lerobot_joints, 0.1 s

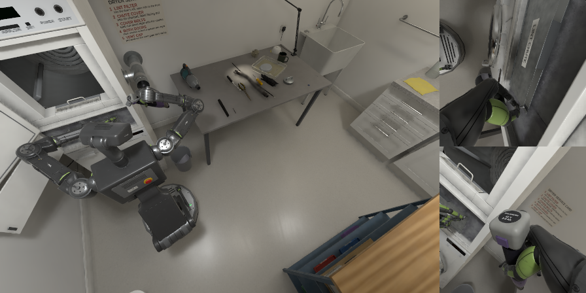R joints 109 66 -55 131 83 -100 58, 384 -246 1184, 28 1 -96, 96 4 28, 33, tips 15 19 124, 21 66 125, 4 68 125, -12 70 121, -28 90 109. L joints 108 28 -107 112 62 -49 -131, 539 -23 1009, 71 -68 -17, -1 -25 97, 0, tips 15 -36 125, 16 -58 125, 7 -44 68, -10 -42 61, -21 -40 55. Torso joints 366. Base. Camera -560 -169 1965, 43 -31 -85, -57 -82 1
{"right_j1.pos": 109.1, "right_j2.pos": 66.1, "right_j3.pos": -55.0, "right_j4.pos": 130.5, "right_j5.pos": 82.6, "right_j6.pos": -99.5, "right_j7.pos": 58.0, "right_grip.pos": 35, "right_thumb_x.pos": 14.9, "right_thumb_y.pos": 18.5, "right_thumb_z.pos": 124.3, "right_index_x.pos": 20.6, "right_index_y.pos": 65.7, "right_index_z.pos": 124.9, "right_middle_x.pos": 4.4, "right_middle_y.pos": 68.3, "right_middle_z.pos": 125.4, "right_ring_x.pos": -11.9, "right_ring_y.pos": 69.8, "right_ring_z.pos": 120.9, "right_little_x.pos": -27.6, "right_little_y.pos": 90.2, "right_little_z.pos": 108.9, "left_j1.pos": 108.1, "left_j2.pos": 28.3, "left_j3.pos": -107.5, "left_j4.pos": 111.7, "left_j5.pos": 61.6, "left_j6.pos": -49.4, "left_j7.pos": -130.9, "left_grip.pos": 0, "left_thumb_x.pos": 15.2, "left_thumb_y.pos": -36.3, "left_thumb_z.pos": 124.6, "left_index_x.pos": 15.9, "left_index_y.pos": -57.6, "left_index_z.pos": 125.4, "left_middle_x.pos": 6.6, "left_middle_y.pos": -43.6, "left_middle_z.pos": 68.4, "left_ring_x.pos": -9.8, "left_ring_y.pos": -41.6, "left_ring_z.pos": 60.6, "left_little_x.pos": -21.5, "left_little_y.pos": -40.4, "left_little_z.pos": 54.9, "t1.pos": 365.8, "forward.pos": 0.0, "left.pos": 0.0, "turn_left.pos": 0.0}

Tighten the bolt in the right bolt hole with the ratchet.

{"right_j1.pos": 109.6, "right_j2.pos": 65.6, "right_j3.pos": -55.0, "right_j4.pos": 130.3, "right_j5.pos": 82.6, "right_j6.pos": -100.3, "right_j7.pos": 57.7, "right_grip.pos": 20, "right_thumb_x.pos": 11.6, "right_thumb_y.pos": 36.5, "right_thumb_z.pos": 120.3, "right_index_x.pos": 20.5, "right_index_y.pos": 64.9, "right_index_z.pos": 124.8, "right_middle_x.pos": 4.2, "right_middle_y.pos": 57.5, "right_middle_z.pos": 120.7, "right_ring_x.pos": -11.7, "right_ring_y.pos": 66.9, "right_ring_z.pos": 120.2, "right_little_x.pos": -27.6, "right_little_y.pos": 90.3, "right_little_z.pos": 109.0, "left_j1.pos": 108.0, "left_j2.pos": 27.9, "left_j3.pos": -107.5, "left_j4.pos": 110.4, "left_j5.pos": 62.3, "left_j6.pos": -48.9, "left_j7.pos": -131.9, "left_grip.pos": 0, "left_thumb_x.pos": 15.6, "left_thumb_y.pos": -40.9, "left_thumb_z.pos": 123.4, "left_index_x.pos": 16.7, "left_index_y.pos": -52.3, "left_index_z.pos": 123.7, "left_middle_x.pos": 6.6, "left_middle_y.pos": -43.5, "left_middle_z.pos": 68.5, "left_ring_x.pos": -9.9, "left_ring_y.pos": -41.6, "left_ring_z.pos": 60.6, "left_little_x.pos": -21.1, "left_little_y.pos": -40.4, "left_little_z.pos": 55.0, "t1.pos": 365.9, "forward.pos": 0.0, "left.pos": 0.0, "turn_left.pos": 0.0}
